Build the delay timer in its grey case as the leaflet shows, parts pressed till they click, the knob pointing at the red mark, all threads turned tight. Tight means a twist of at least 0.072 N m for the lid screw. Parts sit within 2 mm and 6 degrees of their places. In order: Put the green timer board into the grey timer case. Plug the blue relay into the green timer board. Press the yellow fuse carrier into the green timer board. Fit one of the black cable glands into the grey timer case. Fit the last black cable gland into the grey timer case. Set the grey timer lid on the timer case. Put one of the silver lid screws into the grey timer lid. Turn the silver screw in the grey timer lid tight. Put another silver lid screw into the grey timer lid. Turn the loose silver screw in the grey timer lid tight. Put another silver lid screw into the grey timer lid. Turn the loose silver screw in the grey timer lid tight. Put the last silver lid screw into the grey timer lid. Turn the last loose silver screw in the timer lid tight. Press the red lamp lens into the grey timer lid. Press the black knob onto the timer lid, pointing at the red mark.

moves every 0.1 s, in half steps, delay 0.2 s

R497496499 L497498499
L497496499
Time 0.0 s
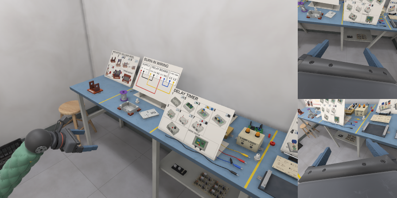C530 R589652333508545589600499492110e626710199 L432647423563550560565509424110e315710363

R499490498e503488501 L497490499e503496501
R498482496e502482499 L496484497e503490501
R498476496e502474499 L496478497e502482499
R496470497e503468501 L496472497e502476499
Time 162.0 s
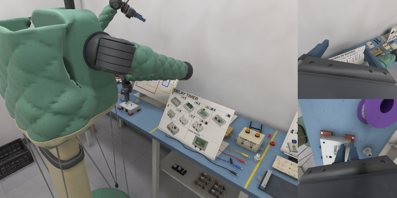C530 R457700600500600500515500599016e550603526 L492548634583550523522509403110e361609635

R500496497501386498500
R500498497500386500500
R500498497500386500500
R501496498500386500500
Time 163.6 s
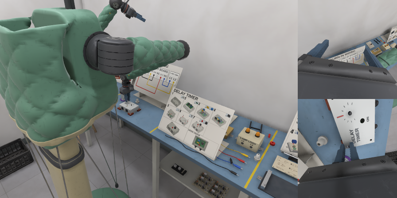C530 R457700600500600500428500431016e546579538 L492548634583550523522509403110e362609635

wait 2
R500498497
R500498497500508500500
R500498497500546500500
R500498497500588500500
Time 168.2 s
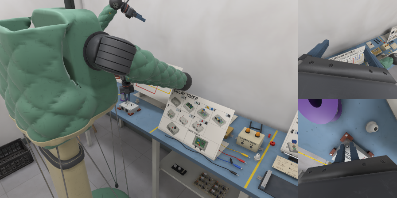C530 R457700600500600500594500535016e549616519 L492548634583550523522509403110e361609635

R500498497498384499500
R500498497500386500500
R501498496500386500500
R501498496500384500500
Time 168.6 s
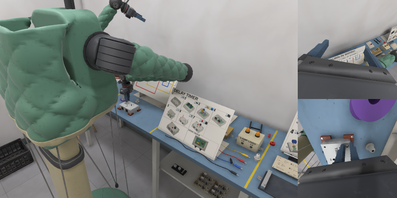C530 R456700600500600500537500593016e550605525 L492548634583550523522509403110e361609635

R501498498500384500500
R501498498500384500500
R501498498500386500500
R500498497500386500500
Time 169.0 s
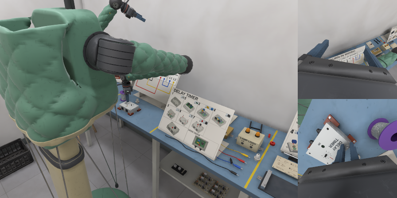C530 R457700600500600500456500590016e550595530 L492548634583550523522509403110e361609635

R500498500501386498500
R500498497501384498500
R498498499500384500500
R500498497500386500500
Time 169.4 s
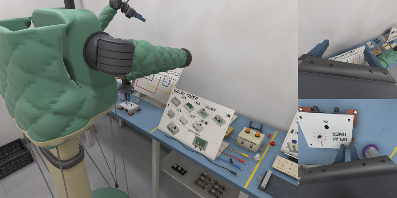C530 R457700600500600500404500527016e548587534 L492548634583550523522509403110e361609635

R500498497500388500500
R500498497500392500500
R500498497500434500500
R500498497500476500484
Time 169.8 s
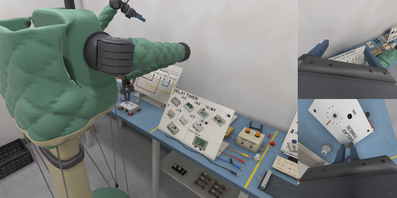C530 R457700600500600500411500455016e546581537 L492548634583550523522509403110e361609635

hold
R500498497501500498500
hold
hold
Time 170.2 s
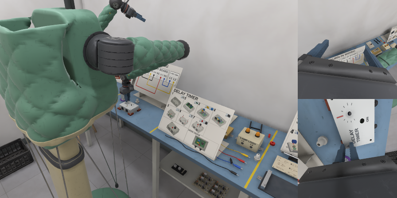C530 R457700600500600500428500431008e545579538 L492548634583550523522509403110e362609635

hold
R500498497500546500500
R500498497500594500500
R500498497502614501500
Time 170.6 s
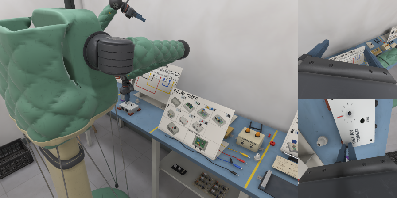C530 R457700600500600500420500440008e546580537 L492548634583550523522509403110e361609635

R500498497502614501500
R500498497500616500500
R500498497500612500500
R500498497500614500500
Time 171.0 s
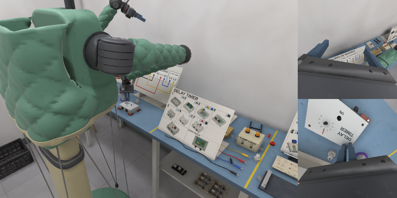C530 R457700600500600500402500519008e548587534 L492548634583550523522509403110e361609635

R500498497500616500500
R500498497500618500500
R500498497500616500500
R501498496500616500500
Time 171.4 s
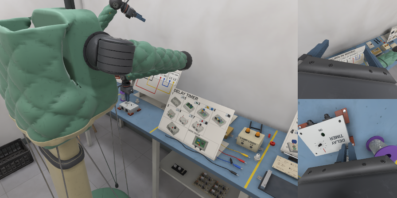C530 R456700600500600500448500585008e550596530 L492548634583550523522509403110e361609635

R501498496500614500500
R501498496500614500500
R501498496500614500500
R501498496500614500500
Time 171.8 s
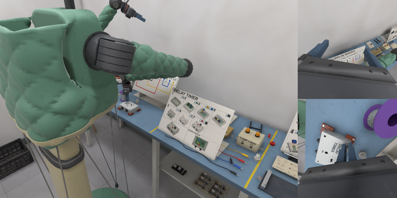C530 R456700600500600500529500596008e550605524 L492548634583550523522509403110e361609635

R501498496500612500500
R500500494500614500500
R500500494500616500500
R500498494500614500500e483552477
